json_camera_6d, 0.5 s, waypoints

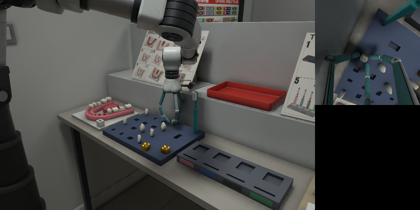R 68 74 1041, 3 94 35, -69 27 -67, 30, tips 0 -34 200, 14 8 200, -13 8 199. Base. Camera 466, -3 -93 -36
{"arm": {"position": [0.068, 0.074, 1.041], "rotation": [0.719, 0.222, -0.658, -0.694, 0.274, -0.666], "gripper": 0.030, "thumb": [0.000, -0.034, 0.200], "index": [0.014, 0.008, 0.200], "middle": [-0.013, 0.008, 0.199]}, "base": [0.000, 0.000, 0.000]}

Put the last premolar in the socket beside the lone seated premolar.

{"arm": {"position": [0.067, 0.074, 1.041], "rotation": [0.720, 0.222, -0.658, -0.693, 0.275, -0.666], "gripper": 0.020, "thumb": [0.000, -0.028, 0.200], "index": [0.008, 0.005, 0.199], "middle": [-0.009, 0.006, 0.199]}, "base": [0.000, 0.000, 0.000]}
